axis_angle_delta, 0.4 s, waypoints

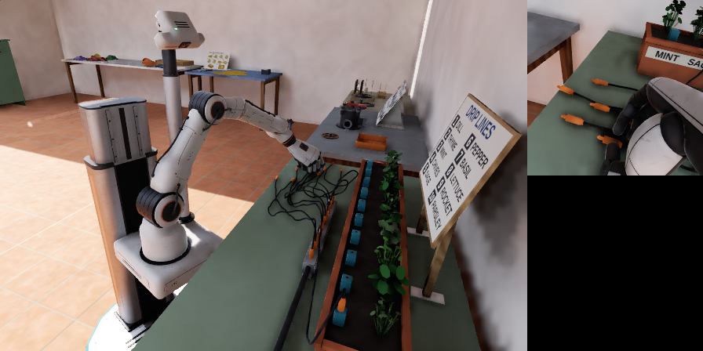R 136 759 806, -11 40 -91, 96 27 0, 4, tips 25 48 154, 26 85 157, 9 62 106, -14 57 94, -30 55 85. Base. Camera 882 -432 1420, -60 68 -43, 74 67 3

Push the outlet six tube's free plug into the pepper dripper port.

position: 0.0 0.0 -0.8; rotation: 0.99 0.07 0.14 0.3; gripper: 0.4; thumb: 0.0 0.0 0.0; index: 0.0 0.0 0.0; middle: 0.0 0.0 0.0; ring: 0.0 0.0 0.0; little: 0.0 0.0 0.0
base: 0.0 0.0 0.0
